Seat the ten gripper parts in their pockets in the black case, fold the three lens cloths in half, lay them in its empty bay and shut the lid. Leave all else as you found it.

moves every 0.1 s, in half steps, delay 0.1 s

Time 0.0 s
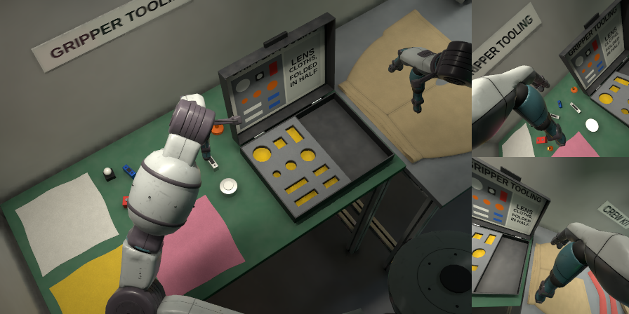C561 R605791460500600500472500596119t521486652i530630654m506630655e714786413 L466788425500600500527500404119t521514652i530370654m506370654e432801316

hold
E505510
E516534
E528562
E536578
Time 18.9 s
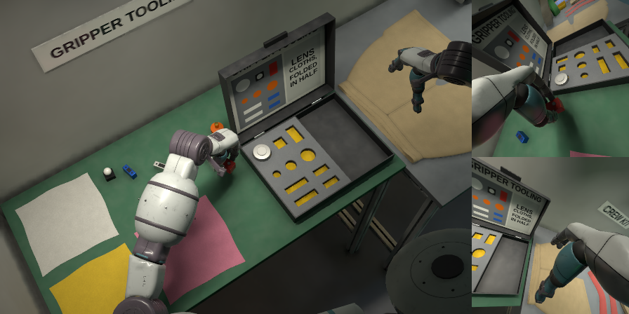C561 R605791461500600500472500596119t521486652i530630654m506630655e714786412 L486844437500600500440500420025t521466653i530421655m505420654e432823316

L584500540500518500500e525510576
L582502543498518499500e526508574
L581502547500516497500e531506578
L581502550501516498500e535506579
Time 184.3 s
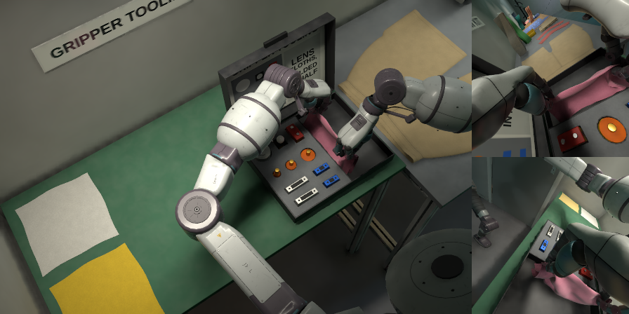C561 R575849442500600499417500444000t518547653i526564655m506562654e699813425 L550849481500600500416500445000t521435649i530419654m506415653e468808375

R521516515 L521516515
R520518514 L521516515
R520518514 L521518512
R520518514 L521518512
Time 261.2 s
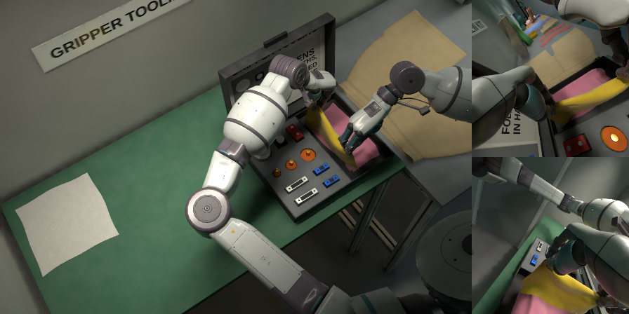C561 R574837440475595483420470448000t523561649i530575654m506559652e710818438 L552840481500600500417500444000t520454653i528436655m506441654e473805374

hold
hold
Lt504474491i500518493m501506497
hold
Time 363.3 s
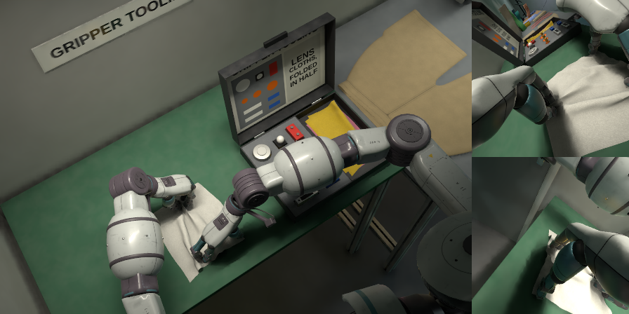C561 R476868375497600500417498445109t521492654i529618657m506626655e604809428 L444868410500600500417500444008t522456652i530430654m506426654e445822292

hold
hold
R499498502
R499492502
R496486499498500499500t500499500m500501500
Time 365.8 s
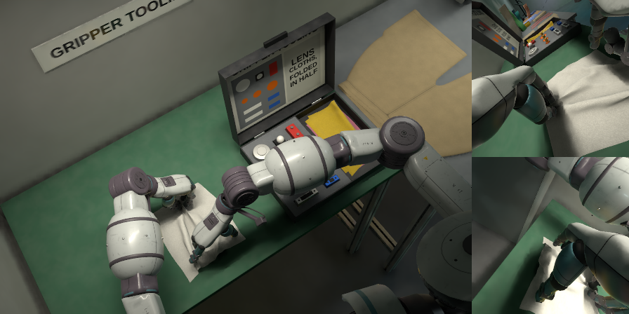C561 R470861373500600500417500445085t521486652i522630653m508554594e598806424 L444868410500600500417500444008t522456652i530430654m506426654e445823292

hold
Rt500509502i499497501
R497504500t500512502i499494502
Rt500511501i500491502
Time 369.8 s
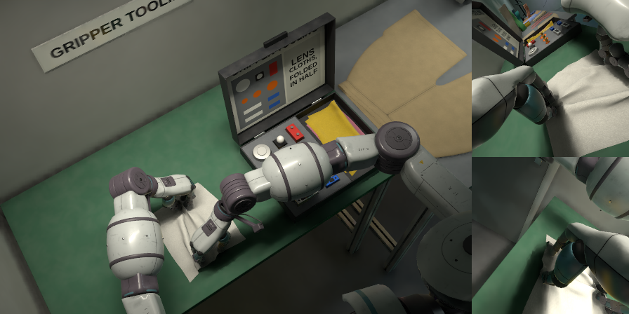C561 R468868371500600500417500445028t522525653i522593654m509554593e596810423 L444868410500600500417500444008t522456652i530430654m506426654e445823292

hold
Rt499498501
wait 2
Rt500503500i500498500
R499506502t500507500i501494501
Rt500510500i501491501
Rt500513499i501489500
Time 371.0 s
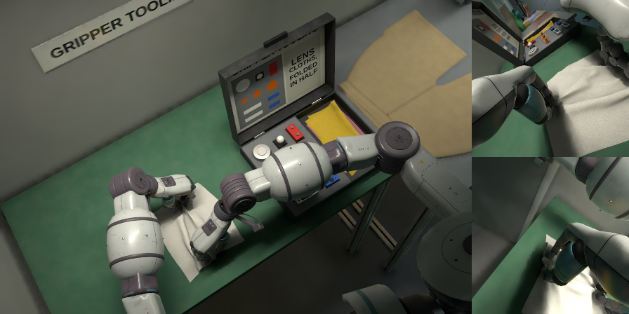C561 R468868371499600500417499445018t522529653i523579655m509554593e596810423 L444868410500600500417500444008t522456652i530430654m506426654e445823292

Rt502523495i503482494m500499496
Rt502524494i503482494
R498504499i502488496m500500496
R500504500t500511497i501491497m500500496
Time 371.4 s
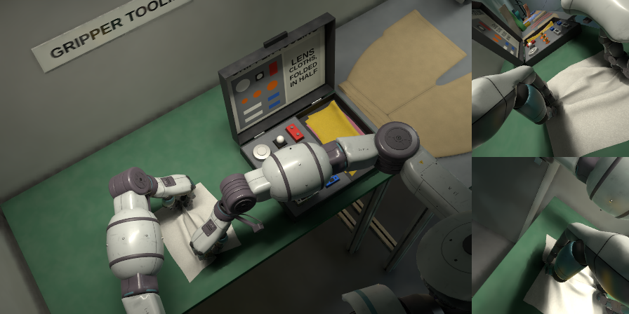C561 R468869371499600500417499445000t523547650i526566651m509554588e596811423 L444868410500600500417500444008t522456652i530430654m506426654e445823292

R499504502t501512497i502490497m500500496
R499506502m500500496
Rt500509497i501491497m500500496
Rt500506499i500494499m500500496
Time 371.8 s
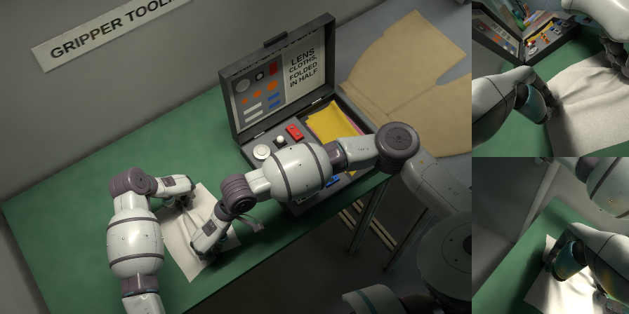C561 R468868371499600500417499445000t523547651i526567652m509554583e596811423 L444868410500600500417500444008t522456652i530430654m506426654e445823292

Rt500502500i500498500m500500496
Rt500500501i500500501m500501497
Rt500499501i500501501
Rt499497501i499502501m500501500
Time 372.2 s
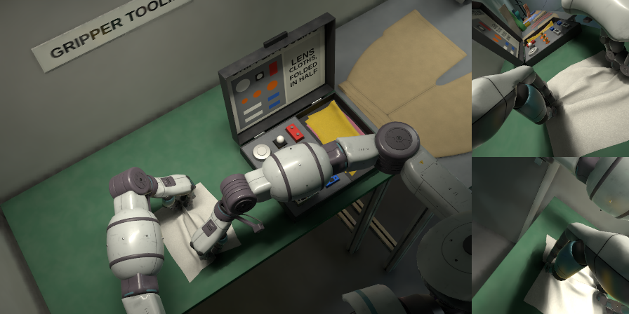C561 R468868371499600500417499445000t522547652i525567653m509555579e596811423 L444868410500600500417500444008t522456652i530430654m506426654e445823292

Rm500500503
R499506502i499503501m500500505
Rt499496501m500499505
Ri499504501m500500505
Rt499496501m500500504
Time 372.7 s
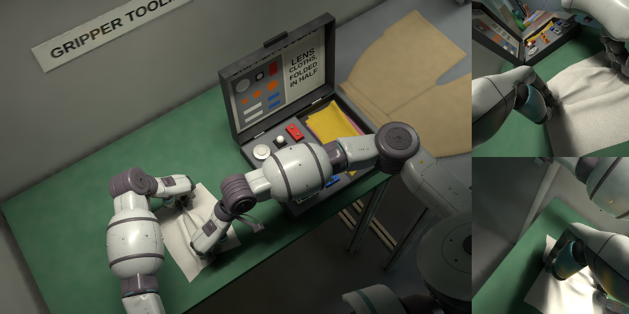C561 R468868371499600500417499445000t522547652i525567653m509554585e596811423 L444868410500600500417500444008t522456652i530430654m506426654e445823292

Rm500500504
Rt499495501m500500503
hold
Rm500500502
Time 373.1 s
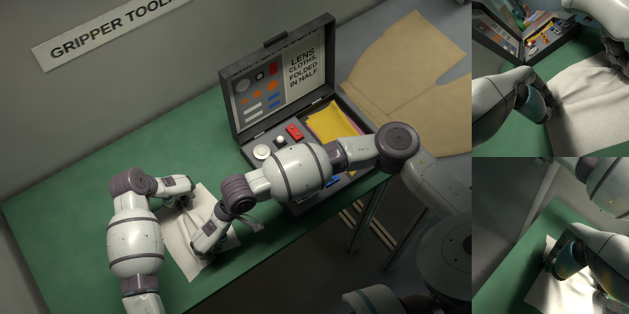C561 R468868371499600499417499445000t522545652i525568653m509554590e596811423 L444868410500600500417500444008t522456652i530430654m506426654e445823292

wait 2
Rt500501500i500499500 Lt500498500i500501500m500501500
Rt500508498i501492498m500500498 Lt501491498i500505498m500504499
Rt502516495i503485494m500500496 L499506502t501483495i500510497m500506498
Rt502518494i503482493 L499504502t502480493i500512495m500507497
R500504503m500500496
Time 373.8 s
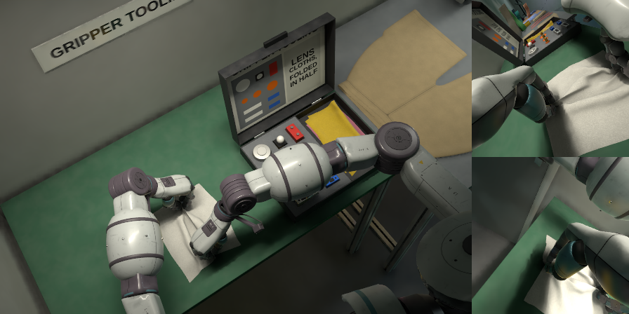C561 R468868371499600499417499445000t522548651i525566653m509554587e596811423 L443868410500600500417500444000t522450651i530433653m506433652e445823292

Rm500500496 L502504501t502484494i499510496m500503499
Rt502518493i503482492m500500496
Rm500500496 Li499511496
Rm500500496 L499504502t502484494m500502500
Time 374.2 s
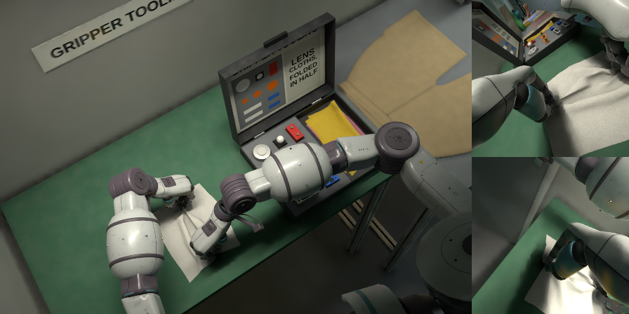C561 R468868371499600499417499445000t522548651i525566653m509555582e596811423 L444868410500600500417500444000t522450651i529433653m506434651e445822292

Li500512496
Rm500501497
hold
Lt502483494i499512495m500502499
hold
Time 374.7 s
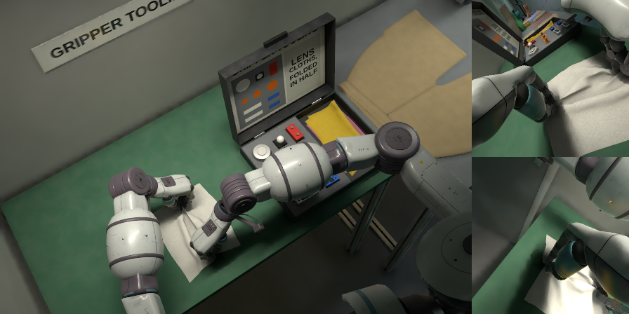C561 R468868371499600499417499445000t522548651i525566653m509556578e596811423 L444868410500600500417500444000t521449651i529433653m506435652e445823292

hold
R499500502 L499502502i500513495
R499496502 L499498502
R499490502 L500492503m501503499
R500484500 L500486500
R500482500 L501482498
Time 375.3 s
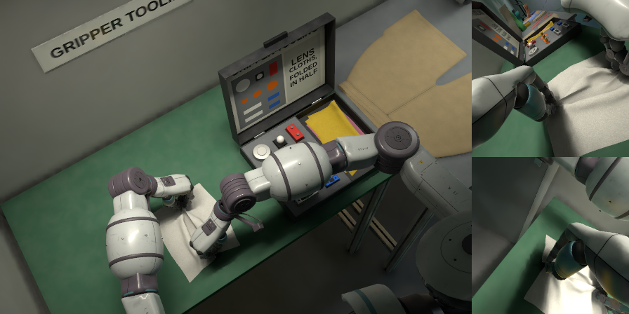C561 R468866371499600499417499445000t522548651i525566653m509556578e596810423 L444866411500600500417500445000t522449651i531433654m506435652e445822292

R500482500501500498500 L501484498t502483493
R500484500 L500486500
R500484500 L499486502499502502500
R500484500 L500484500
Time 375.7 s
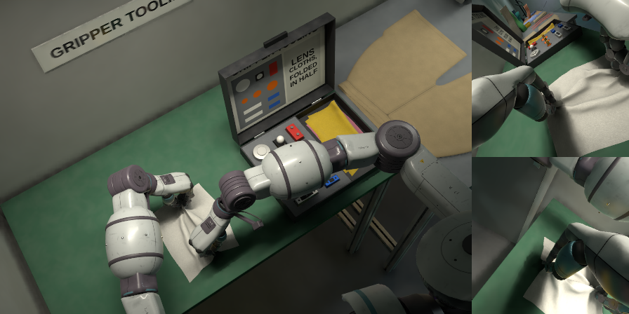C561 R468863371500600500417500445000t522548651i525566653m509556578e596808423 L444863410500600500417500445000t522449651i531433654m506435652e445822292

R500484500 L500484500
R500486500 L500488500
R500490500i503482492 L500492500
R500496500
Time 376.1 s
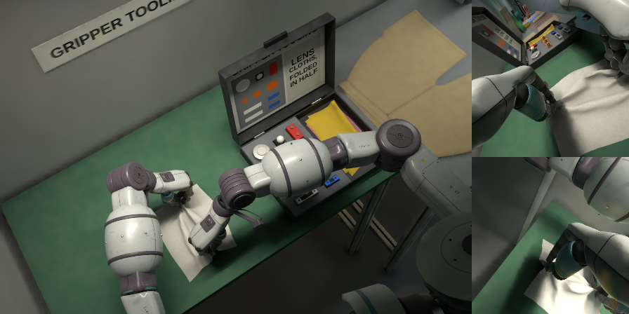C561 R468860371500600500417500445000t522548651i525566653m509556578e596807423 L444861410499600500416500445000t522449651i531433654m506435652e445822293

hold
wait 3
R501500498
hold
hold
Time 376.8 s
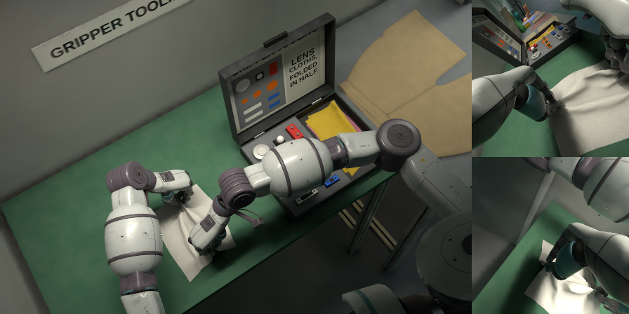C561 R468860371500600500417500445000t522548651i525566653m509556578e596807423 L444860410499600500416500445000t522449651i531433654m506435652e445822293

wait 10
R500492500e498488499 L500492500
R500484500 L500484500
R501476498 L500474500
R501472498 L500472500
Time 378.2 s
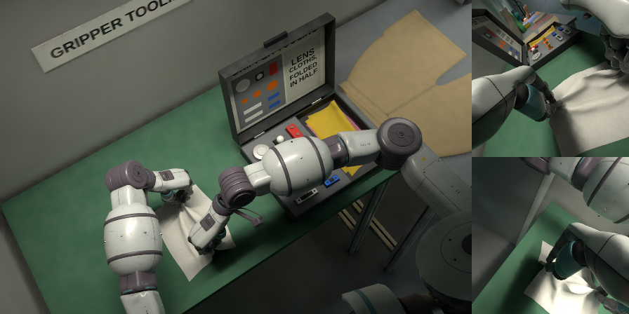C561 R468857371500600500417500445000t522548651i525566653m509556578e596805423 L444857410499600500416500445000t522449651i531433654m506435652e445821293

R501468498 L500470500
R501468498 L500470500
R501470498 L500468500
R502470501e501478498 L500468500
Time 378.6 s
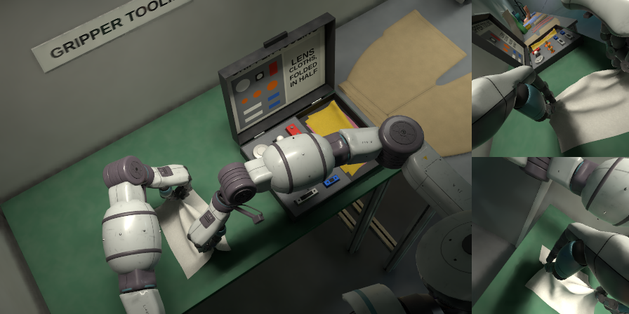C561 R469850371500600500417500445000t522548651i525566653m509556578e596802423 L444851410499600500416500445000t522449651i531433654m506435652e445821295

R502470501 L499470502
R502470501 L499470502
R503472500e503466497 L502470501
R504470501e505450494 L503470503e499490507
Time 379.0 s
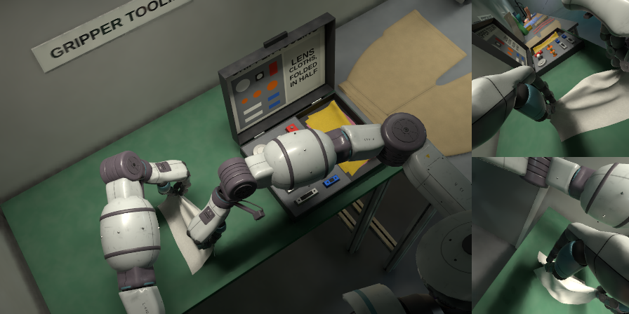C561 R469844371500600500417500445000t522548651i525566653m509556578e596796422 L443844411500600500416500445000t522449651i531433654m506435652e445820296

R506470502e505458497 L504470501
R507470504498500499500 L504468501
R507472504 L507472504
R506472505 L508472506
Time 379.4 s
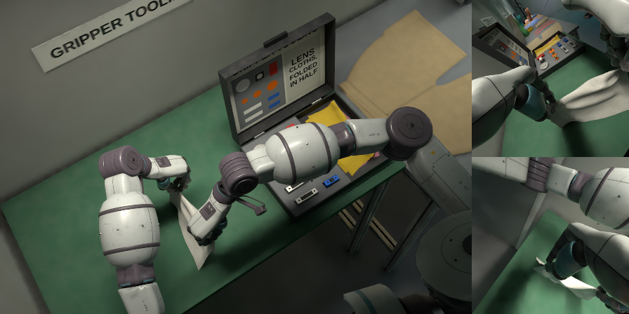C561 R471837371500600500417500445000t522548651i525566653m509556578e598790422 L445837411499600500416500445000t522449651i531433654m506435652e445818298

R509472505 L508472506
R512472505e511464499 L509470505
R512472505e512446495 L510470506
R512470505 L513472506
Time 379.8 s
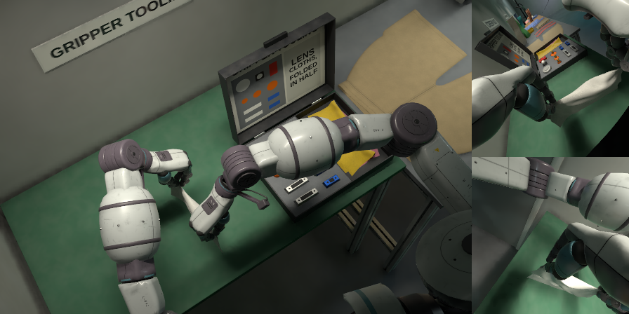C561 R473831372500600500417500445000t522548651i525566653m509556578e600784422 L447831412500600500416500445000t522449651i531433654m506435652e445818301

R509476505 L509478505
R506488505 L506486505
R503494503
hold
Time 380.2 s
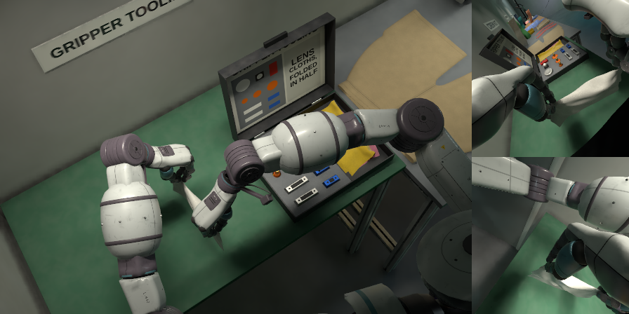C561 R474829373500600499417500445000t522548651i525566653m509556578e602781422 L448829413499600500416499445000t522449651i531433654m506435652e445817303

hold
hold
hold
R499500502 L500500500
hold
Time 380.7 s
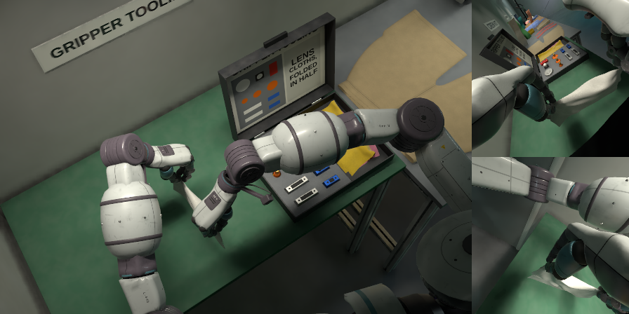C561 R474829373500600500417500445000t522548651i525566653m509556578e602781422 L448829413500600500416500445000t522449651i531433654m506435652e445817303

hold
hold
hold
hold
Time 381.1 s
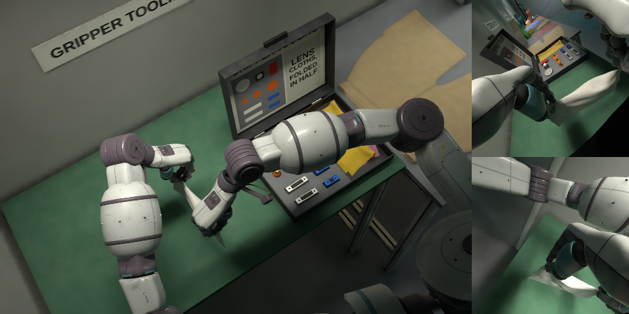C561 R474828373500600500417500445000t522548651i525566653m509556578e602781422 L448828413499600500416500445000t522449651i531433654m506435652e445817303

hold
hold
hold
hold
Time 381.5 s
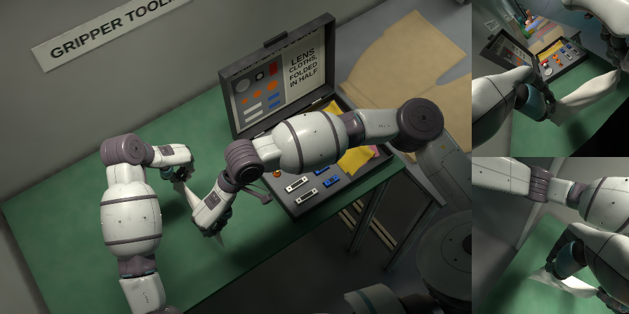C561 R474829373500600500417500445000t522548651i525566653m509556578e602781422 L448828413499600500416500445000t522449651i531433654m506435652e445817303

hold
hold
hold
hold
hold
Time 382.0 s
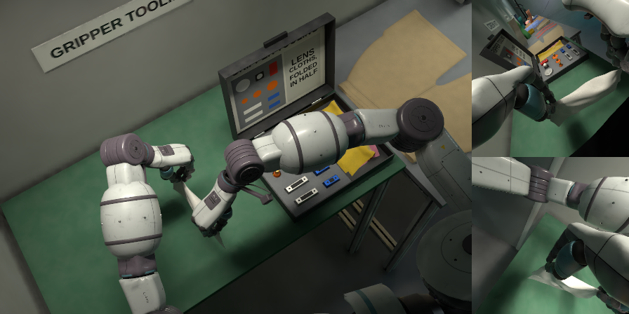C561 R474828373500600500417500445000t522548651i525566653m509556578e602781422 L448828413500600500416500445000t522449651i531433654m506435652e445817303

hold
hold
hold
hold
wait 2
